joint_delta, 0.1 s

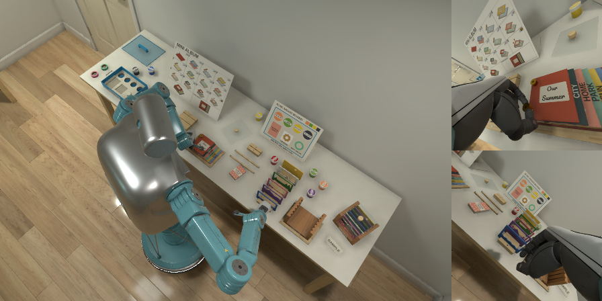R joints 35 102 -65 135 41 -28 47, 329 -361 972, 0 0 -100, 95 30 0, 11, tips 15 33 125, 22 60 126, 4 60 125. L joints 56 36 -107 124 22 -111 148, 304 197 841, 0 0 -100, -63 -78 0, 5, tips 18 -32 106, 18 -60 108, 6 -45 64. Torso joints 381. Base. Camera -90 -664 2438, 28 40 -87, 82 -57 1

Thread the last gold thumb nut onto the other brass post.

R500500500500500500500501t500499500i500500500m500500500 L499500499496498504499496t500498499i501504498m500500500 B500500500
